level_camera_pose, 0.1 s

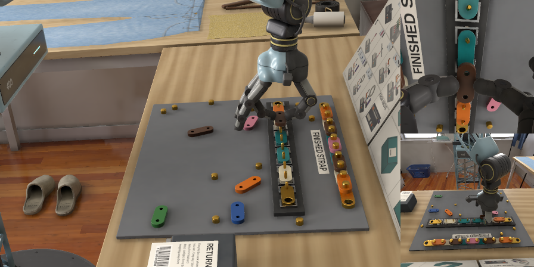R 127 692 1361, -8 100 1, -100 -8 6, 18, tips 0 -23 158, 30 95 176, 0 18 160, -30 95 177. Camera 1512, -4 47 88, 100 9 0
R532673590492600501400492506018t500500500i500500500m500500500r500500500

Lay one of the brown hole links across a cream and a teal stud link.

R532674590492600501400492506004t500506497m500492496
